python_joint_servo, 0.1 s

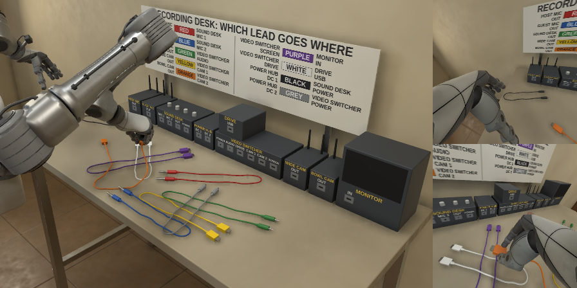R joints 114 27 -109 108 -116 73 -14, 575 20 962, 30 31 -90, 71 -70 0, 6, tips 16 34 134, 17 65 135, 7 48 67, -11 47 60. L joints 64 117 -63 123 -101 47 -95, 501 438 1093, 27 -33 -91, -77 -64 0, 104, tips 9 10 133, 25 -112 135, 6 -113 135, -11 -113 131. Torso joints 701. Base. Camera -210 -1039 1609, 65 60 -45, 68 -73 0
right.servo_j([1.989, 0.471, -1.901, 1.888, -2.016, 1.281, -0.245])
right.gripper.move(0.006)
right.move_thumb(0.016, 0.034, 0.134)
right.move_index(0.017, 0.065, 0.135)
right.move_middle(0.007, 0.048, 0.067)
right.move_ring(-0.011, 0.047, 0.060)
left.servo_j([1.119, 2.050, -1.106, 2.146, -1.756, 0.821, -1.664])
left.gripper.move(0.104)
left.move_thumb(0.009, 0.010, 0.133)
left.move_index(0.025, -0.112, 0.135)
left.move_middle(0.006, -0.113, 0.135)
left.move_ring(-0.011, -0.113, 0.131)
torso.move(0.701)
base.move(0.000, 0.000, 0.000)

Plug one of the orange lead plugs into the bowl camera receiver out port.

right.servo_j([1.998, 0.580, -1.930, 1.997, -2.000, 1.319, -0.198])
right.gripper.move(0.000)
right.move_thumb(0.020, 0.064, 0.122)
right.move_index(0.023, 0.036, 0.122)
right.move_middle(0.007, 0.049, 0.068)
right.move_ring(-0.011, 0.046, 0.060)
left.servo_j([1.119, 2.049, -1.105, 2.146, -1.757, 0.823, -1.663])
